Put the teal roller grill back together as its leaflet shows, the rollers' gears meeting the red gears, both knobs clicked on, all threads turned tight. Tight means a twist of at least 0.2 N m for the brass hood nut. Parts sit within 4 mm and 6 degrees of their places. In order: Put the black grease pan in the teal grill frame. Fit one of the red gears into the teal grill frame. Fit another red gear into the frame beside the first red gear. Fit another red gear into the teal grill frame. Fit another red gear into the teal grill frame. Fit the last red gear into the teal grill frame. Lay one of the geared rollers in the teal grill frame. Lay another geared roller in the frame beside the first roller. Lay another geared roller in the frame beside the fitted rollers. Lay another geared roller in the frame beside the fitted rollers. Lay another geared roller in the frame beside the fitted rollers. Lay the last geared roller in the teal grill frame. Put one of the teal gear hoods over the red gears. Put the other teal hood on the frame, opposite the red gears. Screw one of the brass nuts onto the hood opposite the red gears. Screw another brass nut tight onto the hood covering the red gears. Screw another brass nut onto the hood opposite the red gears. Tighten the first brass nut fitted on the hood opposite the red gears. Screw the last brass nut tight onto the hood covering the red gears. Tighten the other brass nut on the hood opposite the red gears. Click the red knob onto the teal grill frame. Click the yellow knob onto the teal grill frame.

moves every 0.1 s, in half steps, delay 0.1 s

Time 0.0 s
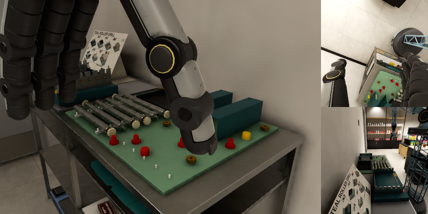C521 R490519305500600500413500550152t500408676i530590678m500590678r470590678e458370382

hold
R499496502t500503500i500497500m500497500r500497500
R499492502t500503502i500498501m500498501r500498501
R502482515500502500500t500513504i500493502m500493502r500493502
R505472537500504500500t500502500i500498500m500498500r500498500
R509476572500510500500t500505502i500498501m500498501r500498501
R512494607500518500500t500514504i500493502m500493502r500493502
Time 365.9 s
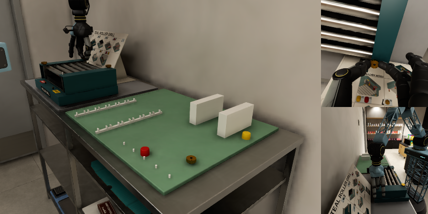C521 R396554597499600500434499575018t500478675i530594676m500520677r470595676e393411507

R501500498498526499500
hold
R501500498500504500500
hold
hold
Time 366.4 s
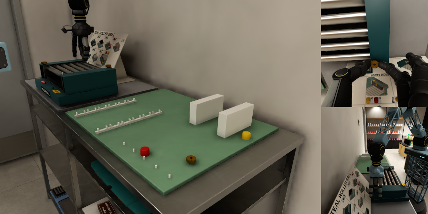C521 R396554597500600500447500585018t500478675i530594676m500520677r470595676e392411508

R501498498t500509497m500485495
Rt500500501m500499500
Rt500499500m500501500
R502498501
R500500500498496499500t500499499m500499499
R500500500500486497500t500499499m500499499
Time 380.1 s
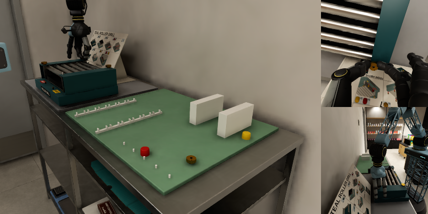C521 R394555596503600497427504568016t500477674i530598675m500517677r470598675e392412508

Rt500499500
hold
Rt500498500m500501500
Rt500493500i500509495m500508500r500509495
Rt500490501i500515491m500511501r500515491
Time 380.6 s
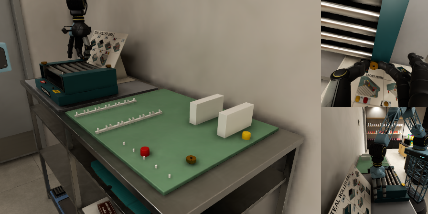C521 R394555597503600497427504568022t500474675i530599675m500520677r470599675e392412508

R503498500t500492501i500516490m500513502r500516490
R500492500t500497501i500513490m500512503r500513490
R500474500t500501500i500511491m500510502r500511491
R500454500t500502500i500509493m500503501r500509493
R500436500m500497500
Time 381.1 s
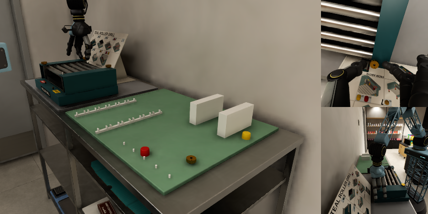C521 R395551597503600497427504569043t500467675i530620661m500534678r470620661e392410506

R500430500i500503497m500495500r500503497
R500448500
R500472500i500501499r500501499
R500492500
hold
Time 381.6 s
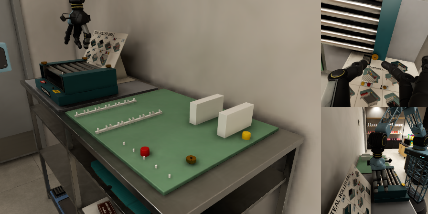C521 R395539596503600497428504569037t500468675i530625657m500529678r470625657e391405502

hold
hold
B497500500
B486500500
B470500500
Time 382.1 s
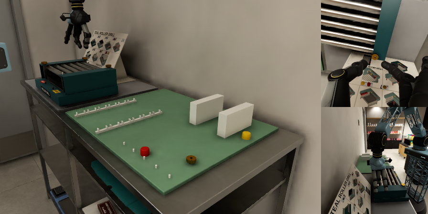C521 R394539596503600497428504569037t500468675i530625657m500529678r470625657e390405501

B455500500
B446500500
B444500500
B448500499
B457500499
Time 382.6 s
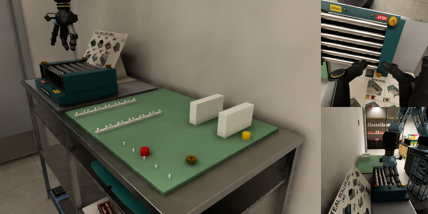C521 R381539573503600497428504569037t500468675i530625657m500529678r470625657e377405478

B472500500
hold
hold
hold
hold
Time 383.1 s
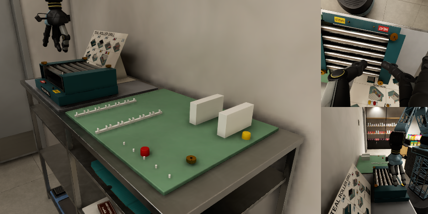C521 R378539567503600497428504569037t500468675i530625657m500529678r470625657e373405472

hold
hold
hold
hold
R501496498t500499501m500501500
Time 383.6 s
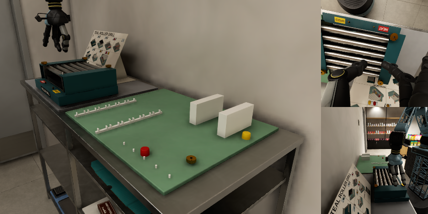C521 R378539567503600497428504569037t500468675i530625657m500529678r470625657e373405472

R504490495t500496501m500504500
R513478482500502500500t500493500m500508499
R529470464500504500500m500507500
R553478437500508500500
R571496413500512500500
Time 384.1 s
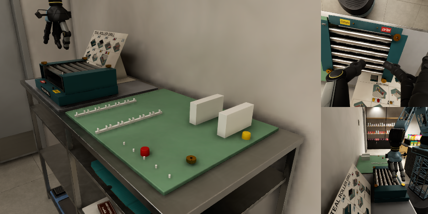C521 R383534560503600497430504571051t500462676i530625657m500536678r470625657e375400466

R581510398500516500500
R585516394500518500500t500499500
R587520395500520500500
R587522395500520500500
R585522394500522500500
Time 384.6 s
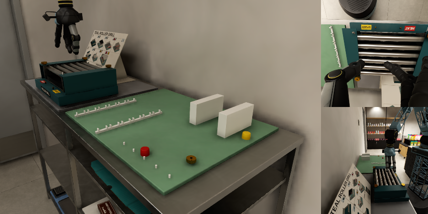C521 R405538533503600498442503581052t500461676i530625657m500537678r470625657e381392451

R587522392500524500500
R587522392500524500500
R587522395500526500500
R587520395500528500500
R587520395500528500500
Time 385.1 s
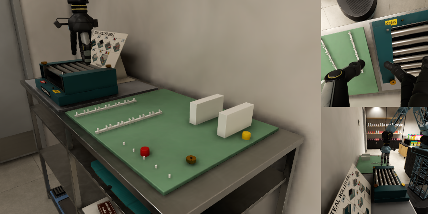C521 R430545503502600498464502593052t500461676i530625657m500537678r470625657e388389439

R585522394500528500500
R587522395501528498500
R585522394500528500500
R585520394500528500500
R585522394500528500500
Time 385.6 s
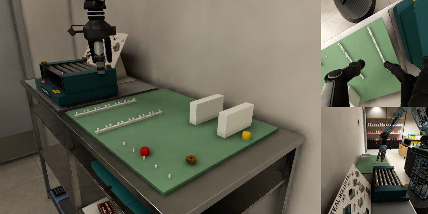C521 R450550479501600499486502599052t500461676i530625657m500537678r470625657e398390428

R587522395501530498500
R587520395501530498500
R587520395500528500500
R585522394500528500500
R585522394500526500500
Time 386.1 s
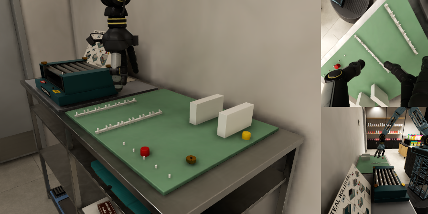C521 R472555452501600499512501599052t500461676i530625657m500537678r470625657e410394418

R584522395500526500500
R585520394501526498500
R585522394501524498500
R585522394500522500500
R587522395500522500500
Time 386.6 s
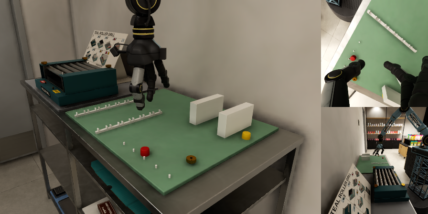C521 R495561424500600500534500594052t500461676i530625657m500537678r470625657e423403405

R586522397500520500500
R584522395498518499500
R581522398500516497500
R572528412500514497500
R559534427501510498500
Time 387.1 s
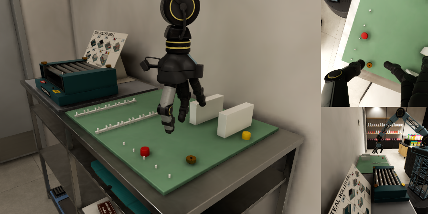C521 R516567398500600500548500588052t500461676i530625657m500537678r470625657e435415393

R538540454500506500500
R521540476
R507528492
R503512497
hold
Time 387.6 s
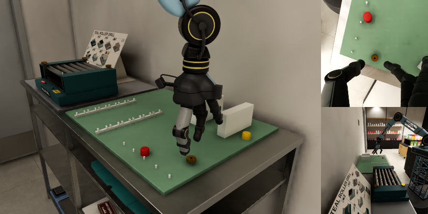C521 R522575392500600500551500586052t500461676i530625657m500537678r470625657e441423389

hold
R499500502
hold
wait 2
R500502500t500503500m500496500
R500508500t500507500m500492500
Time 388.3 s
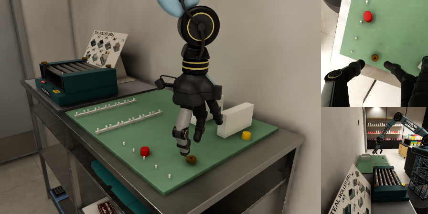C521 R522575392500600500551500586052t500461676i530625657m500536678r470625657e441423389

R500524503t500510500m500489500
R500538503t500512500m500488500
R500548503t500512500m500488500
R502548501t500512500m500489500
R500534503t500506500m500494499
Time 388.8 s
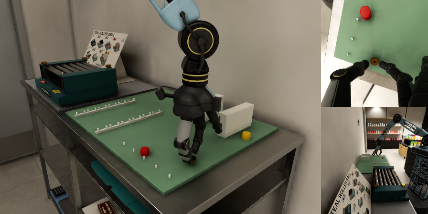C521 R522585392500600500551500586020t500476676i530625657m500520679r470625657e445429389

R499518502t500505500m500499499
R499508502t500503499i500499501m500493498r500499501
Rt500507498i500493506m500487496r500493506
Rt500509496m500482493
Ri500492506m500483494r500492506
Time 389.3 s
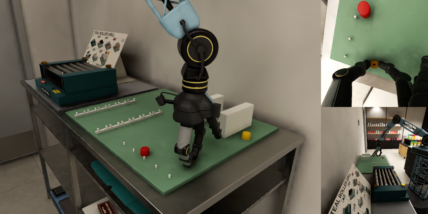C521 R522586392500600500551500586019t500477676i530620661m500519678r470620661e445430390

Ri500492506r500492506
Rt500510497i500492506r500492506
Ri500492505r500492505
R499502502i500492505m500485495r500492505
R497496503i500492505r500492505
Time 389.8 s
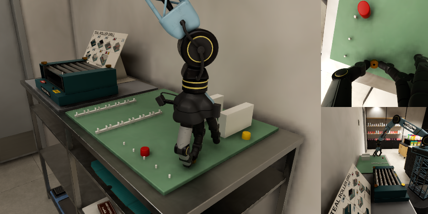C521 R522586392500600500551500586019t500477675i530608669m500519678r470608669e445430390

R492474509500496500500i500492505r500492505
R480450520500488500500i500492505r500492505
R456438541501476498500
R432444562500462500500
R413456581500448500500
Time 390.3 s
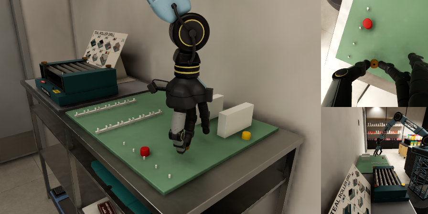C521 R514576400501600500536500593019t500477676i530599675m500519678r470599675e438419392

R405466590500438500500
R400470593499430502500
R400470593499426502500
R401472591500422503500
R404472588500418503500
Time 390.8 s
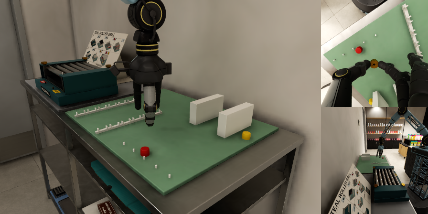C521 R488568423501600500475500597019t500477676i530598675m500519678r470598675e425404397

R405472587500416503500
R408474587502416501500
R409476585502416501500
R412474582500416503500
R413474581499416502500
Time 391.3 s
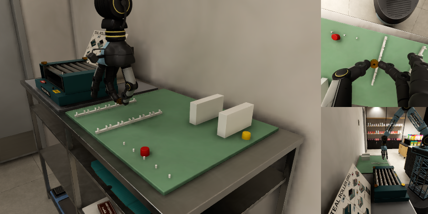C521 R464561445500600500415500552019t500477676i530598675m500519678r470598675e416396401

R413474581500416500500
R412476582502416501500
R412476582500416503500
R410476584500416503500
R408474587500416503500
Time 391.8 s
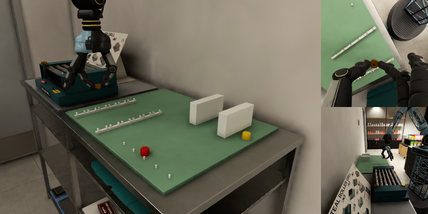C521 R441554466500600500402500479019t500477676i530598675m500519678r470598675e410392405

R405472587502418501500
R405472590502418501500
R401472591500422500500
R400472593499426502500
R400472593500432503500
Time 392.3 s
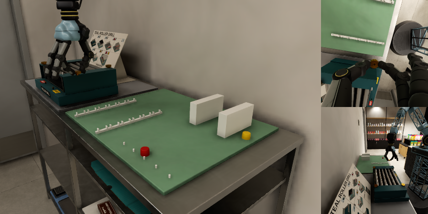C521 R416547489501600499441500419019t500477676i530598675m500519678r470598675e407391413

R405476590500438503500
R413486581502448501500
R425498570502460501500
R448516547502476501500
R472526526502488501500
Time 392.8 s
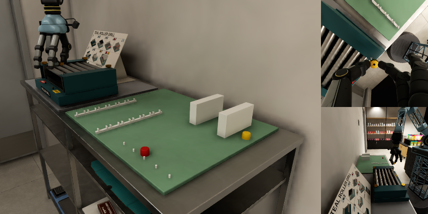C521 R396545508500600499479499402019t500477676i530598675m500519678r470598675e408396426

R489524509
R497512503
R500504500500500500500
hold
hold
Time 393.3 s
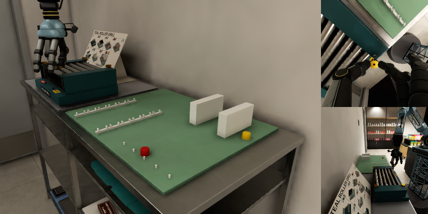C521 R394548510500600500481499402019t500477676i530598675m500519678r470598675e409398429

hold
hold
R503500500
R507502498
R515504495
R519506493503500500500
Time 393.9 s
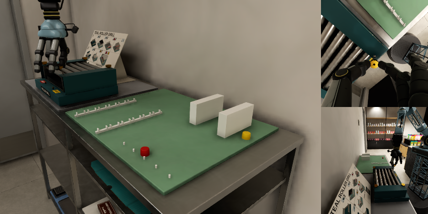C521 R396549509500600500481500402019t500477676i530598675m500519678r470598675e410398428

R515506495
R508506497
R503508500
R502510501
R500512500
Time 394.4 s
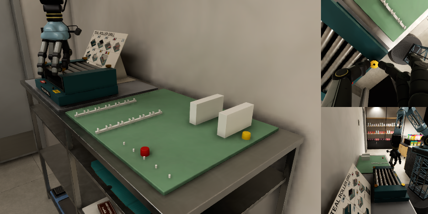C521 R398551509500600501481501402019t500477676i530598675m500519678r470598675e411399428

R500514500
R500512500
R500506500
hold
hold
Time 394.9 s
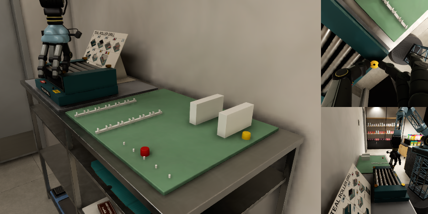C521 R398553509500600501481501402019t500477676i530598675m500519678r470598675e412400429

hold
R500500500500506500500
R500500500500518500500
R500500500500544500500
R500500500500572500500
R500500500500592500500
